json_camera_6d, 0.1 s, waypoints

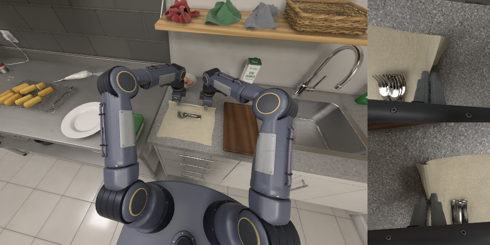R 134 -93 806, 2 52 85, -19 84 -51, 6. L -30 -122 827, 1 53 85, 19 -84 52, 2. Base. Head 11 54. Camera 636, 0 -59 -81
{"right": {"position": [0.134, -0.093, 0.806], "rotation": [0.982, 0.153, -0.114, -0.190, 0.838, -0.512], "gripper": 0.006}, "left": {"position": [-0.030, -0.122, 0.827], "rotation": [-0.982, -0.153, 0.111, 0.188, -0.835, 0.516], "gripper": 0.002}, "base": [0.000, 0.000, 0.000], "head": [0.199, 0.937]}

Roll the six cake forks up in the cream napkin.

{"right": {"position": [0.131, -0.090, 0.791], "rotation": [0.982, 0.153, -0.113, -0.189, 0.848, -0.496], "gripper": 0.005}, "left": {"position": [-0.032, -0.119, 0.812], "rotation": [-0.982, -0.152, 0.112, 0.188, -0.845, 0.500], "gripper": 0.000}, "base": [0.000, -0.001, 0.001], "head": [0.199, 0.937]}
